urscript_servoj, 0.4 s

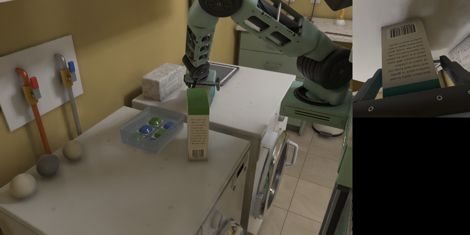R joints -46 52 -48 126 -43 14 -51, 652 -225 75, 18 -68 -70, 97 26 0, 108. Torso joints 708. Camera 177 785 591, 44 -74 -51, -86 -50 -3
servoj([-0.7998, 0.9014, -0.8301, 2.2055, -0.7500, 0.2522, -0.8845])
rq_move(4)
set_torso([0.708])

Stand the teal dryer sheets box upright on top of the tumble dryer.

servoj([-0.9082, 0.6877, -0.8112, 2.2260, -0.7229, 0.4794, -0.9400])
